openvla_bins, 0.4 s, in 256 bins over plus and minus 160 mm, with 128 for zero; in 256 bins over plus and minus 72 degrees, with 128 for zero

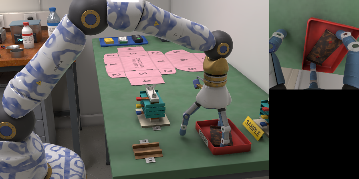R 212 121 978, 2 92 39, 99 4 -15, 122, tips 0 -77 146, 58 30 149, -57 29 149. Base. Camera 1362, -2 -92 -38

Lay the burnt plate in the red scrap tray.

128 128 128 128 128 128 237 128 128 128 144 133 126 112 134 126 128 128 128
